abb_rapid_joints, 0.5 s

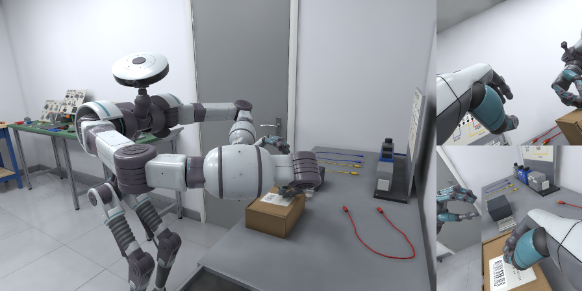R joints 115 24 -86 57 136 -79 -16, 811 4 999, -68 27 -68, 47 87 -13, 0, tips 21 49 153, 30 64 154, 6 60 152. L joints 116 66 -112 131 -46 -67 119, 728 193 1055, 92 -18 -35, -34 5 -94, 40, tips 21 -28 153, 30 -88 155, 5 -88 155. Torso joints 399. Base. Camera 1102 -820 1403, -54 80 -26, 83 55 -5
T_ROB_R: MoveAbsJ [115.1,24.2,-86.4,57.3,136.1,-78.6,-15.6], vmax, fine, tool0;
T_ROB_R: g_MoveTo 0.0;
T_ROB_R: Set_thumb [20.9,49.5,152.5];
T_ROB_R: Set_index [29.9,64.4,154.3];
T_ROB_R: Set_middle [6.3,60.4,152.3];
T_ROB_L: MoveAbsJ [115.8,65.9,-111.5,131.1,-46.3,-66.6,118.9], vmax, fine, tool0;
T_ROB_L: g_MoveTo 39.6;
T_ROB_L: Set_thumb [21.1,-28.0,153.4];
T_ROB_L: Set_index [30.1,-88.4,154.5];
T_ROB_L: Set_middle [5.4,-87.7,154.5];
Set_torso [398.6];
Set_base [0.0,0.0,0.0];

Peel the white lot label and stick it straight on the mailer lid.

T_ROB_R: MoveAbsJ [115.2,26.6,-86.5,56.1,136.5,-81.1,-18.2], vmax, fine, tool0;
T_ROB_R: Set_thumb [21.0,52.3,152.0];
T_ROB_R: Set_index [29.8,62.2,153.5];
T_ROB_R: Set_middle [6.0,63.5,154.0];
T_ROB_L: MoveAbsJ [115.8,65.9,-111.4,131.1,-46.2,-66.6,118.8], vmax, fine, tool0;
T_ROB_L: g_MoveTo 39.8;
T_ROB_L: Set_thumb [21.2,-28.1,153.4];
T_ROB_L: Set_index [30.1,-88.0,154.5];
Set_torso [397.4];
Set_base [0.1,0.1,0.0];
